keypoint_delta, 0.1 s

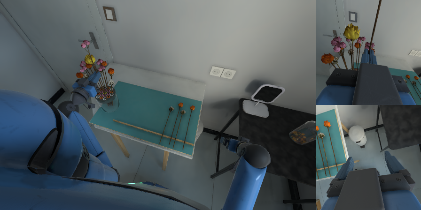R 364 654 242, 20 85 49, 93 0 -38, 94. L -302 471 528, 25 3 97, 97 4 -26, 4. Base. Head 22 54. Camera 834, 0 81 59, 100 0 0

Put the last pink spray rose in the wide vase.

R500500500 L472512516494479502503480500 B500500500
